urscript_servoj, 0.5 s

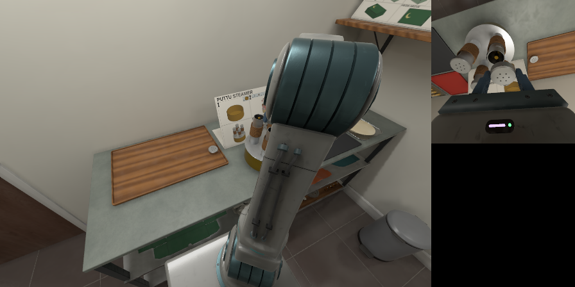R joints 40 8 -6 104 13 57 -44, 420 -312 1145, 27 -3 -96, 13 99 1, 56. Torso joints 530. Base. Head -23 44. Camera -2 118 1545, 66 -28 -70, -39 -92 0
servoj([0.7013, 0.1340, -0.1007, 1.8083, 0.2196, 0.9982, -0.7662])
rq_move(125)
set_torso([0.530])
set_base([0.000, 0.000, 0.0000])
set_head([-0.4032, 0.7751])

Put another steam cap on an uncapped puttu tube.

servoj([0.7289, 0.1573, -0.1169, 1.8270, 0.2383, 0.9658, -0.8242])
rq_move(148)
set_base([0.000, 0.000, -0.0003])
